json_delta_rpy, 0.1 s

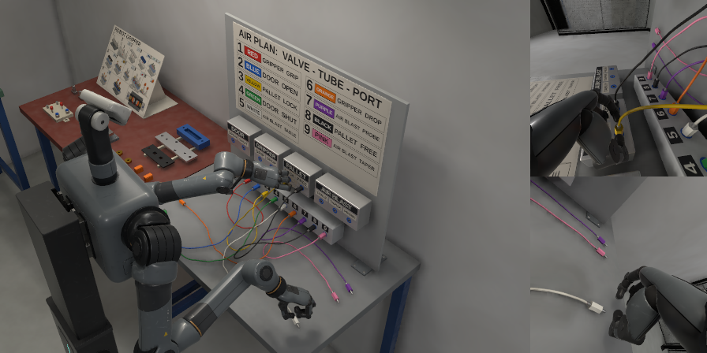R 407 -365 52, -7 -21 -98, 87 -49 5, 9, tips 17 29 108, 26 64 109, 6 43 74, -13 40 67. L 647 -1 215, 84 6 -53, -19 96 -19, 11, tips 17 -27 108, 26 -65 109, 6 -44 67, -13 -42 60. Base. Camera -335 -1164 1485, 47 61 -63, 79 -61 0

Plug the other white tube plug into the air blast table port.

{"left": {"position": {"x": -4.8, "y": 0.0, "z": 0.1}, "grip": 0.10, "middle": {"middle_x": 0.0, "middle_y": -0.6, "middle_z": 1.5}, "ring": {"ring_x": 0.1, "ring_y": 0.4, "ring_z": 1.9}}}
